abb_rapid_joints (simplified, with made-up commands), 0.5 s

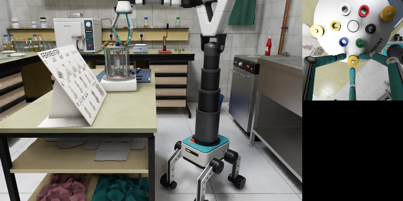R joints 90 46 -84 92 -90 95 76, 536 -179 1087, 0 0 -100, -87 50 0, 36, tips 0 -24 200, 21 12 199, -22 12 200. Torso joints 457. Base. Camera 1223 870 1157, -61 -74 -30, -77 64 0
MoveAbsJ [89.9,45.8,-84.4,92.5,-90.3,95.2,76.5], v10, fine, tool0;
g_MoveTo 36.5;
Set_thumb [0.0,-24.4,199.6];
Set_index [21.2,12.4,199.5];
Set_middle [-21.7,12.3,199.7];
Set_torso [456.8];
Set_base [0.0,0.0,0.0];

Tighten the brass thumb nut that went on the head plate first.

MoveAbsJ [93.4,57.5,-81.3,100.4,-86.2,100.6,39.2], v200, fine, tool0;
g_MoveTo 36.0;
Set_index [21.3,12.6,199.5];
Set_middle [-20.7,12.2,199.7];
